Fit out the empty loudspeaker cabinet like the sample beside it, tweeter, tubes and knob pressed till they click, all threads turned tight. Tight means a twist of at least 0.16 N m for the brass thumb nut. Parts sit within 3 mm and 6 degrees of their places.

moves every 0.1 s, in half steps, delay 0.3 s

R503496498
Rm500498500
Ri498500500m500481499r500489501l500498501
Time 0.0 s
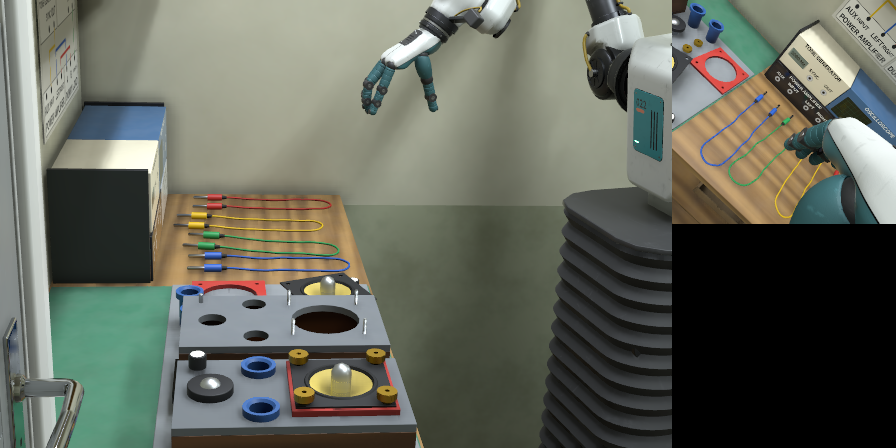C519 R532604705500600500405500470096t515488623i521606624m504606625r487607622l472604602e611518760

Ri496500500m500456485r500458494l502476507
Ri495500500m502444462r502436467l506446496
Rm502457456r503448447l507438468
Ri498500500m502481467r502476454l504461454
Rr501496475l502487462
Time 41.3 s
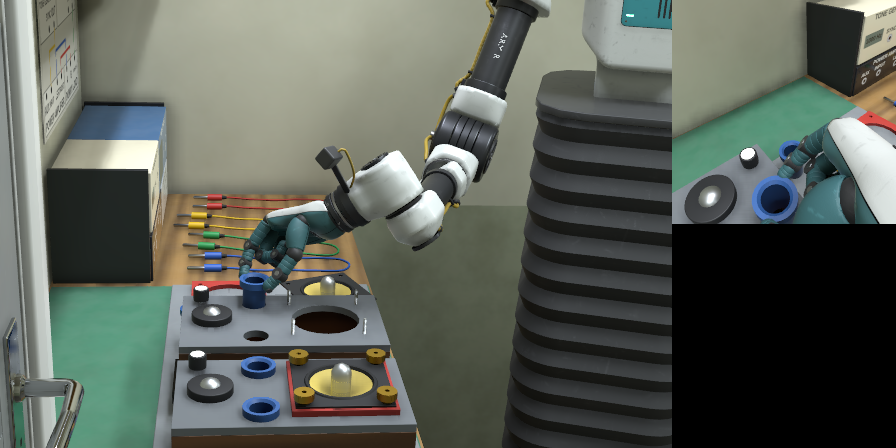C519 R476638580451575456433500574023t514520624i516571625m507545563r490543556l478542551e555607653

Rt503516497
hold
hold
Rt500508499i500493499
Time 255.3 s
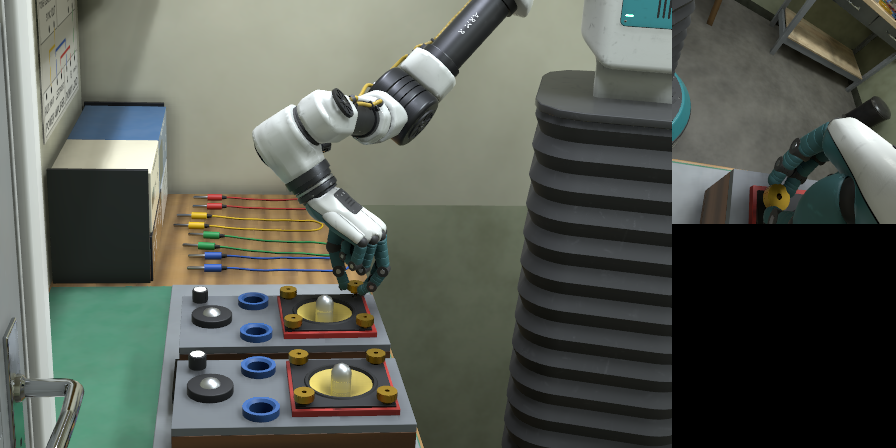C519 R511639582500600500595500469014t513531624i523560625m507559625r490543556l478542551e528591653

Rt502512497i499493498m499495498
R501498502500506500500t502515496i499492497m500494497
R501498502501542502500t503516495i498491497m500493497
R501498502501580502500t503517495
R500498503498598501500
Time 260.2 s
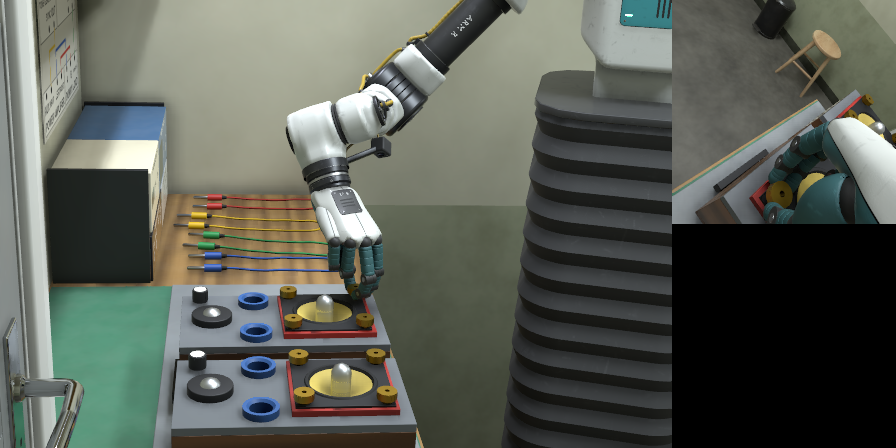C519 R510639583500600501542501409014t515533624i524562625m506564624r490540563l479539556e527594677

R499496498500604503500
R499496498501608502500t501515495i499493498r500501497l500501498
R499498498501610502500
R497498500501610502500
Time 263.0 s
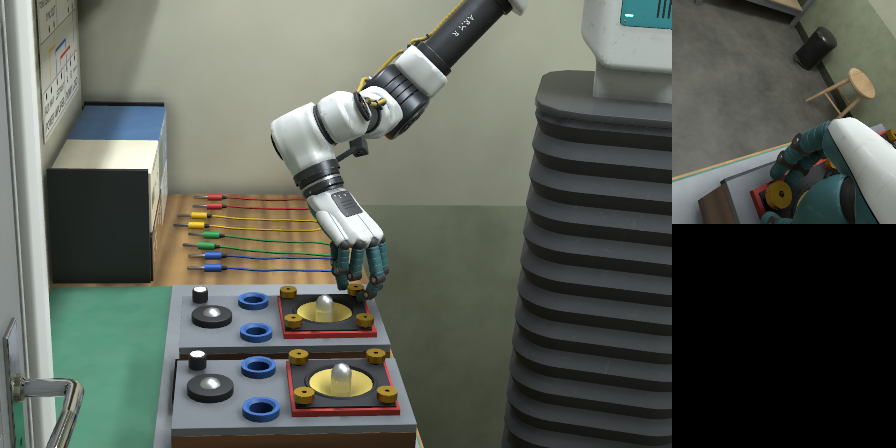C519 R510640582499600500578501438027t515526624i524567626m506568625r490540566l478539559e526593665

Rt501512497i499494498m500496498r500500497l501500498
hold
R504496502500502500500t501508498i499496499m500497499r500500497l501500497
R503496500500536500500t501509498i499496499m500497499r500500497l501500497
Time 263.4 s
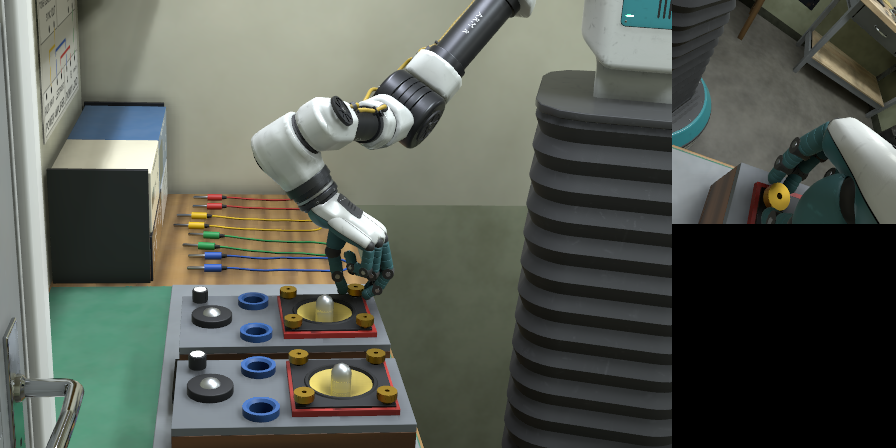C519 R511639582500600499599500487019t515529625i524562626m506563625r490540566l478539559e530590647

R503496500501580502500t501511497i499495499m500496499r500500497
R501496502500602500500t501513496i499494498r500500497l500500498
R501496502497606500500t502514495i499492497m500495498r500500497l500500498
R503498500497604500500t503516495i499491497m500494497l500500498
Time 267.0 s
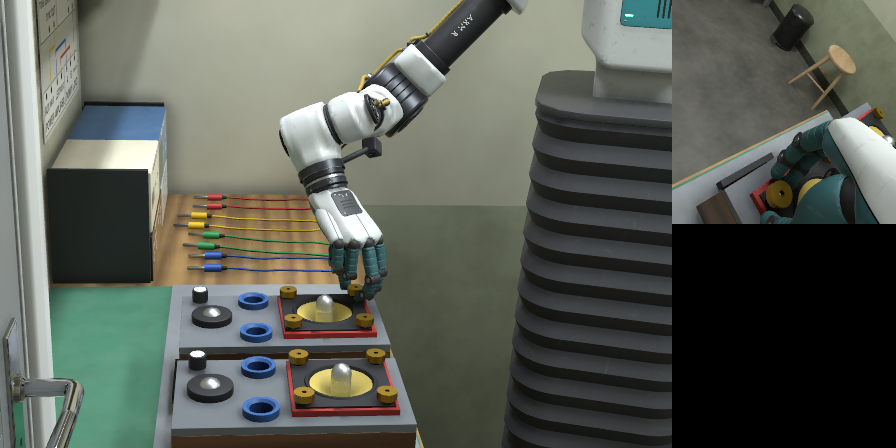C519 R510640582499600500574501433027t515526624i523569625m506568625r490540566l479539560e526593664

R506494501502478499500i500496500
R502496503501538502500t500501500i500501500m500499500
R502496503500584500500t500507498i500499499m500495498r500500499l500500499
R502496503500604500500t501512496i499496498m500493497r500500497l501500497
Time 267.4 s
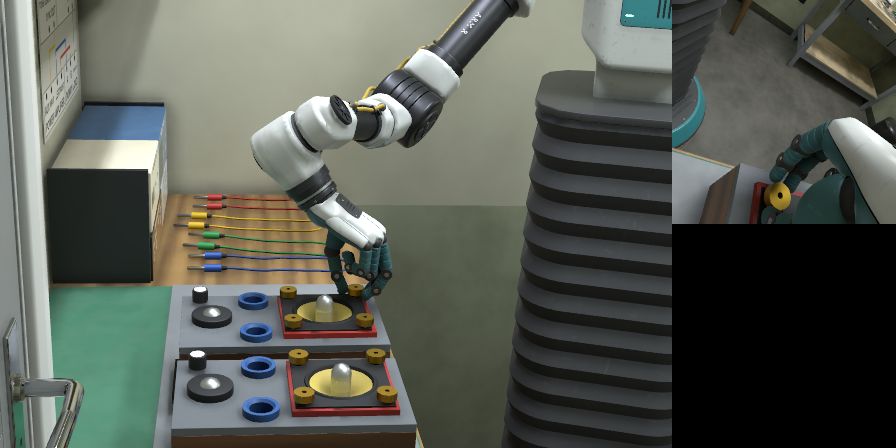C519 R511639582500600499599500484019t515530624i523564625m506563625r490540566l479539560e530591648

R503496500499608498500t502515495i499493498m500492496
R504496499499604498500r500500497
R504496499497600500500m499491497r500500497l501500497
R504496499498598501500i499493498
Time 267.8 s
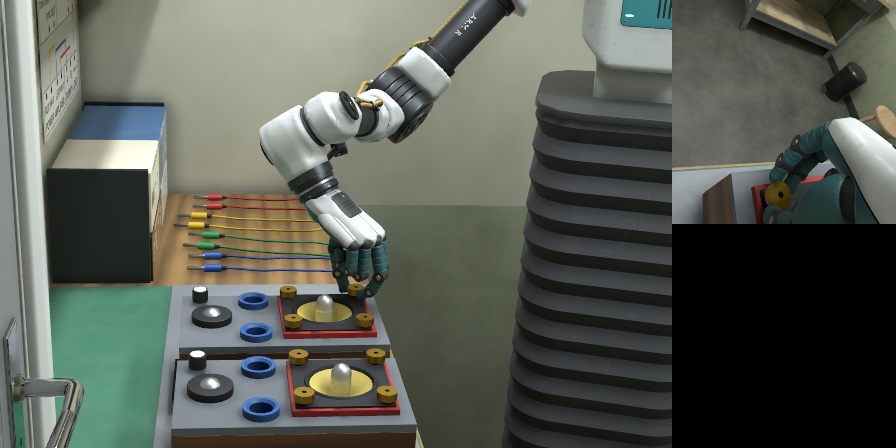C519 R510640582499600501581501441016t514532624i523563625m506562625r490540565l479539559e526592663

R504496499498596501500t503514496r500500497
R502496499498596501500m500492497r500500497l500500498
R502496499500598500500
R502496499500602500500
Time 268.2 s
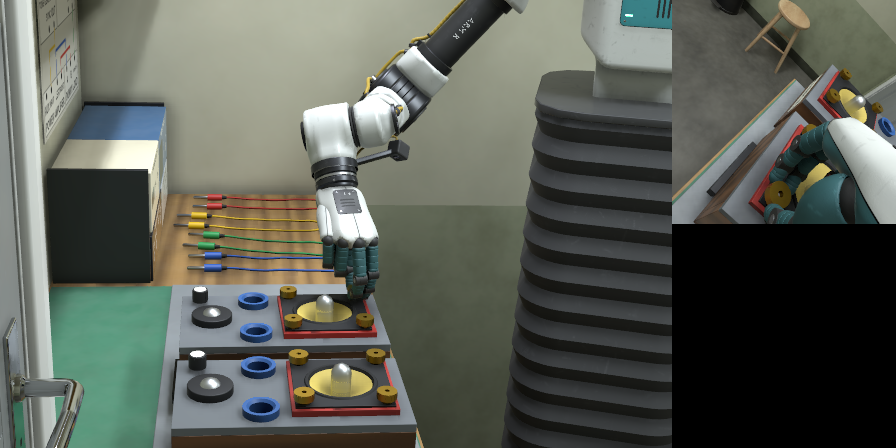C519 R510640582500600500521500402014t515532623i523563625m506561625r490540561l479539555e529596681

R502496499500606503500r499501498l500501498
R502496499501610502500
R502496499501612502500
R500496500501612502500
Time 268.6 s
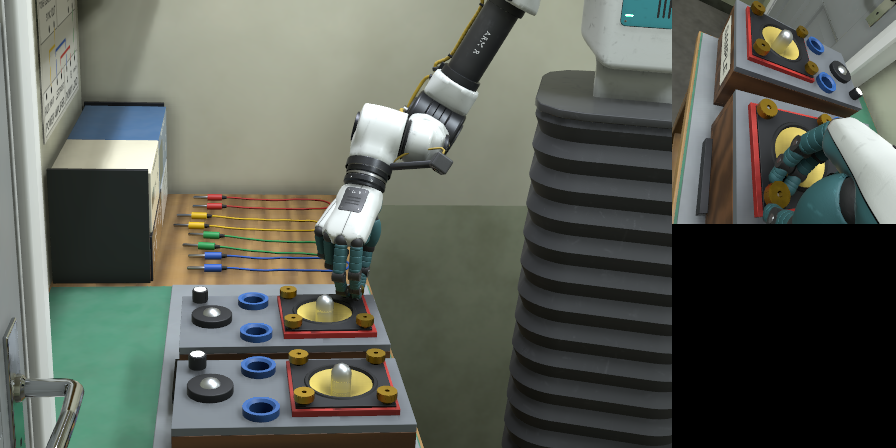C519 R510640582501600500452500413014t515532624i523563625m506561625r491540558l479539553e546607678

R500496500501612502500m499494497r500502499l500501499
R500496500501604502500t501511497i499495499m500495498r500501499l500501500
R500496500501570502500t500504499i500499500m500499500r500500499
R500496500501524502500t500499500i500502500m500502500r500499501l500499501
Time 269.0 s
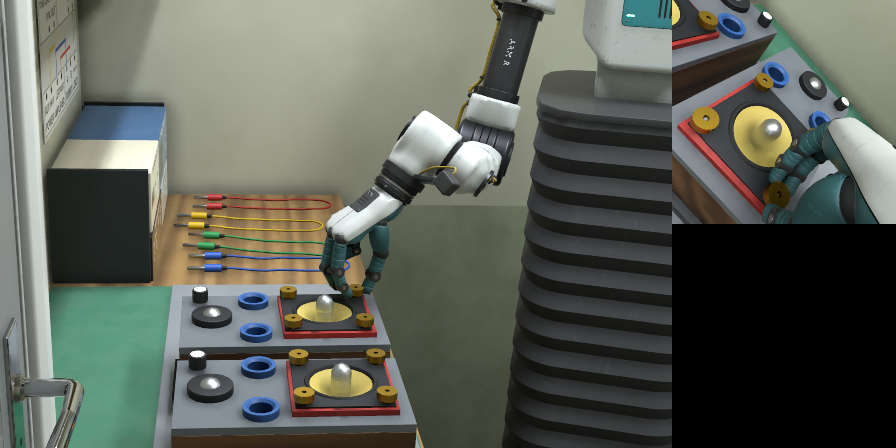C519 R511640582501600499404501474014t516532624i523562624m506560625r490541557l479540552e565611661

R500496500501464502500t501498500i500504500m500504500
R501496502500416500500t501497500i500506500m500505500
R502496503500394500500i500502500
R503496500500390500500
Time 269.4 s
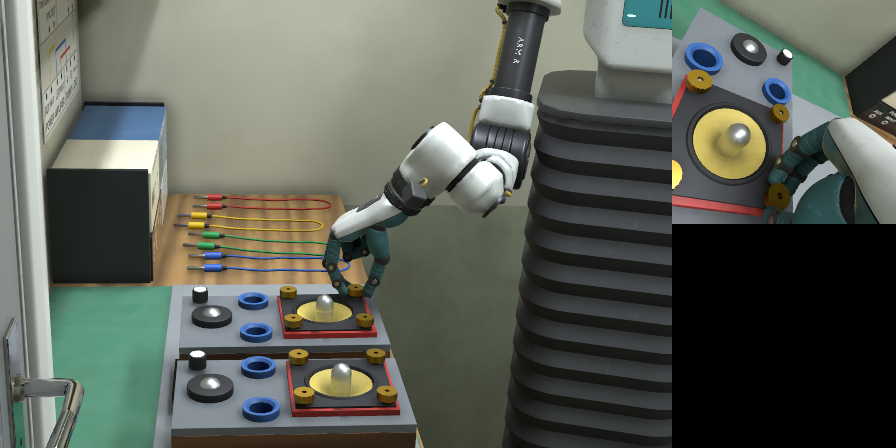C519 R510640582500600499403500522017t515530624i523562625m506560625r490541556l478541551e568609649

R502496499500388500500
R503496498500386500500t500499500i500500501m500503500r500500502l501500502
R504496499498392501500i500502501r500498503l501498503
R504496499497398500500t499499500r500499505l501499505
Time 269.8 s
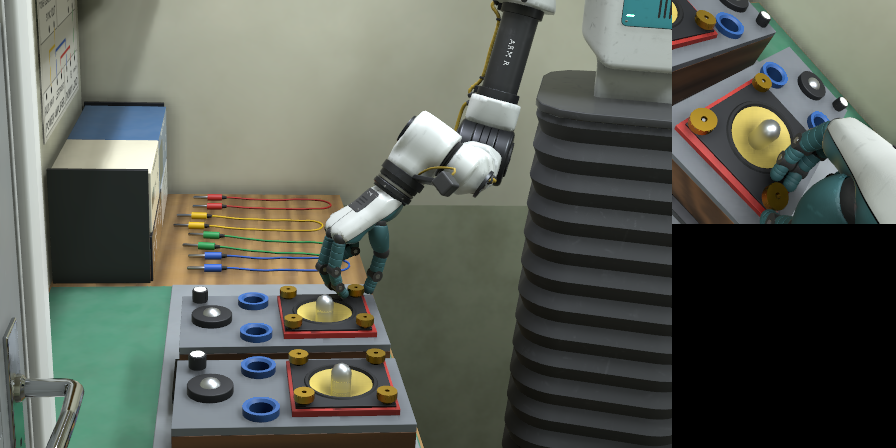C519 R510640582500600500410500456024t516527624i523566625m506565625r490541557l478540552e562611665

R504498499499398498500l500500503
R504496499499400498500i500501500l500500502
R503496498499404498500r500500502l500500502
R502496499500406500500r500500502
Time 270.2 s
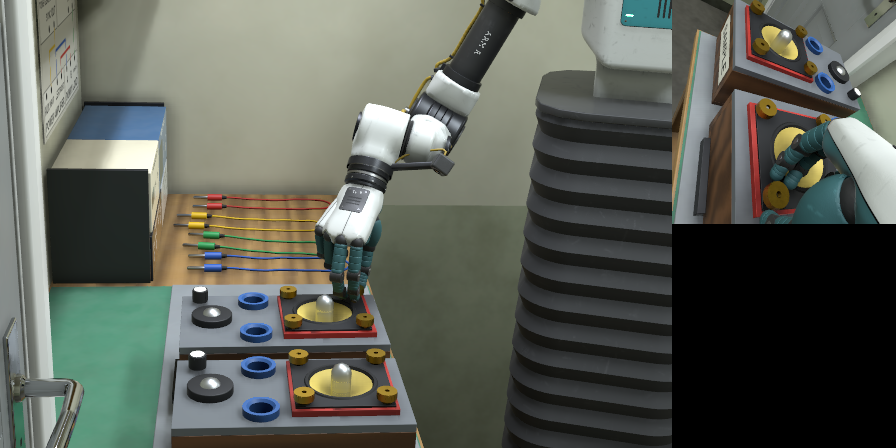C519 R510640582499600500478500402027t515526624i523567625m506568625r490539561l479539556e536601682

R502496499500406500500r500500502
R502496499500400497500r500500502l501500502
R502494499500396497500t500505500i500495500m500496500
R504494499502390499500r500501501
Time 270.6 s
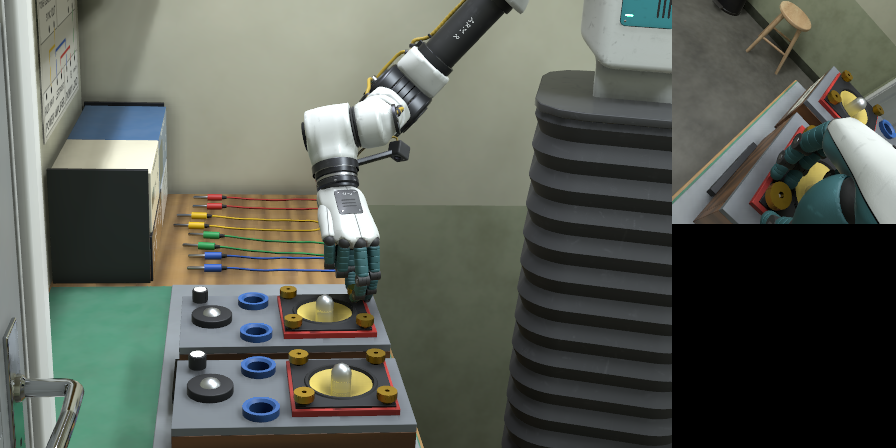C519 R511640582499600500546501411027t515526624i523568625m506568625r490540564l478539558e526593675

R506496501500396500500i500495500m500496500
R507494499502434499500t500500499i500499500m500500501
R506494501502474499500t500505498i500498499m500498499l500500499
Rt501512497i499495498m500496498r500500497l500500498
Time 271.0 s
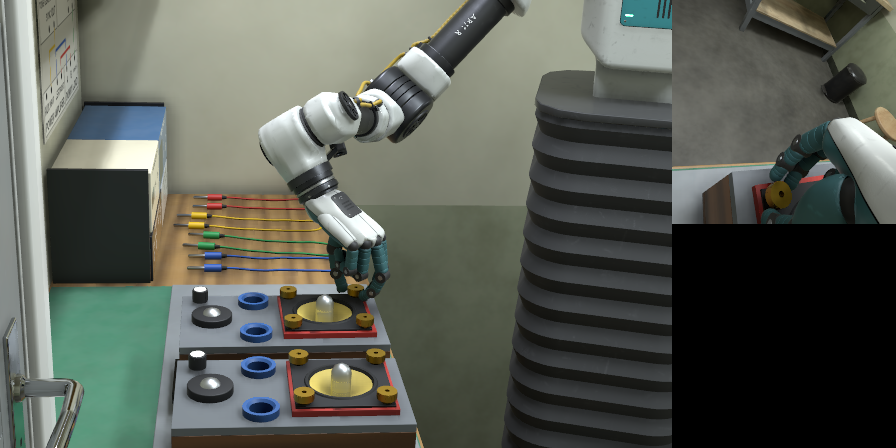C519 R510640582499600500591500459021t515529624i523565626m506565625r490540566l479539560e528592657

Rt501517495i499492497m500493496l501500497
R503496500500508500500i499494498m500495498r500500497
R503496500501546502500i499494498r500500497l501501497
R503496500501586502500t502514496r500500497
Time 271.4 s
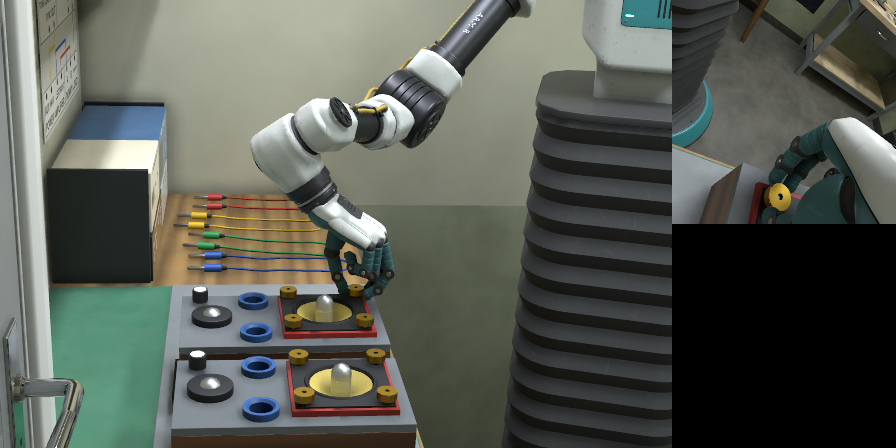C519 R511640582500600499599500488017t515530624i523562625m506563624r490540565l479539559e530590647

R504496502500604500500i499493498l500500498
R503496500497606500500t503514496r500500497l500500498
R503496500497602500500
R502496499500598500500r500501497l500501498
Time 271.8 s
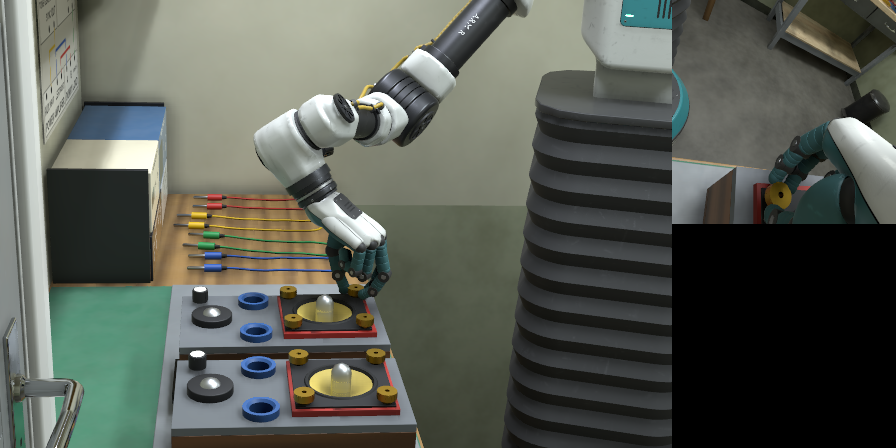C519 R510640582499600501590501457015t514532623i523562625m506562624r490540561l479539555e528592657

R502496499500598500500
R502496499498598501500
R502496499498598501500r499501499l500501499
R502496499501598502500
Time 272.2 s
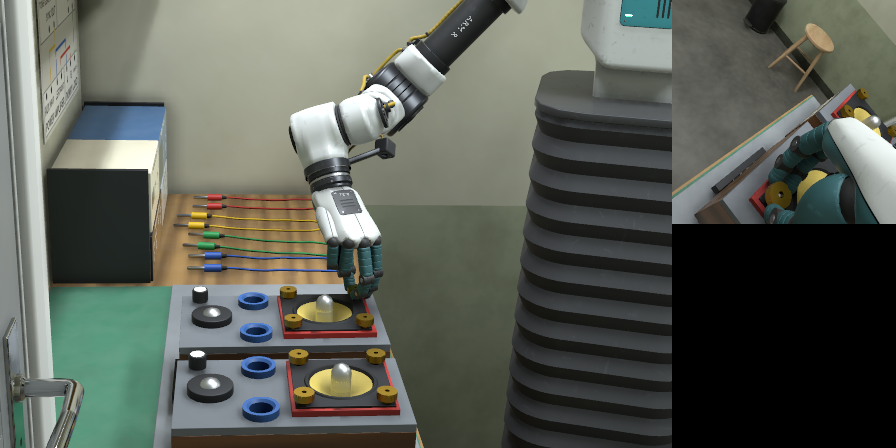C519 R510640582500600501537500407015t514532624i524562625m506562624r490540558l479540553e527594678

R500498497501602502500
R499496498501606502500m499495498r500501499l500501499
R499496498502608503500
R499498498502612503500
